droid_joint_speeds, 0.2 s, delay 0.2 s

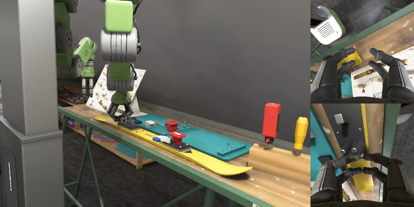R joints -54 8 30 59 149 109 26, 362 212 894, 2 14 -99, -99 13 -1, 5, tips 18 -11 131, 18 10 132, -18 8 131, -18 -8 131. L joints 47 -25 65 72 122 145 -44, 327 465 988, 0 0 -100, 49 87 0, 35, tips 18 26 146, 18 -25 146, -18 -26 146, -18 25 146. Torso joints 833. Base. Camera -359 -856 1249, 65 73 -20, 75 -66 4

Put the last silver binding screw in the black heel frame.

[0.05, -0.18, 0.28, 0.19, -0.22, 0.41, -0.14, 0.88, 0.000, -0.005, 0.000, 0.000, 0.006, -0.002, 0.000, 0.009, 0.000, 0.000, -0.010, 0.000, 0.00, 0.00, 0.00, 0.00, 0.00, 0.00, 0.00, 0.72, 0.000, 0.000, 0.000, 0.000, 0.000, 0.000, 0.000, 0.000, 0.000, 0.000, 0.000, 0.000, 0.000, 0.000, 0.000, 0.00]
